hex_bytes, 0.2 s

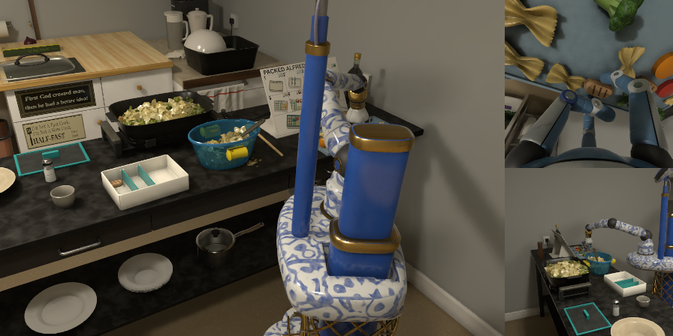R 465 837 1740, 14 99 9, 83 -17 53, 41, tips 0 28 103, 24 14 146, -25 14 147. Base. Camera 1690, 1 50 87, 100 -2 0

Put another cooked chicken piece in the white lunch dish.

800800800800800800BC38007FF7F27E57F380D81C7F780A800800800
